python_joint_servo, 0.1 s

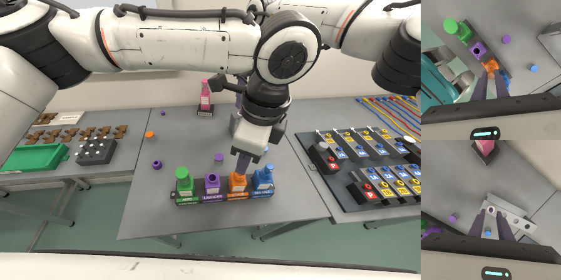R joints 106 6 -113 45 -64 87 0, 607 -101 159, 0 0 -100, 56 -83 0, 32. L joints 104 2 -88 98 104 -90 -16, 333 -70 168, 0 0 -100, 92 -39 0, 20. Torso joints 370. Base. Camera 146 3 485, 64 3 -77, 4 -100 0
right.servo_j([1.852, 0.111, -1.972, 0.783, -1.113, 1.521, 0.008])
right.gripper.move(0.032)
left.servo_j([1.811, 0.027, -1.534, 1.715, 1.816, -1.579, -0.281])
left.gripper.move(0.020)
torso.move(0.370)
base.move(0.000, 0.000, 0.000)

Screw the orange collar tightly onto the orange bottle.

right.servo_j([1.813, 0.124, -1.982, 0.819, -1.134, 1.467, 0.027])
left.servo_j([1.793, 0.027, -1.550, 1.721, 1.796, -1.564, -0.279])
left.gripper.move(0.008)
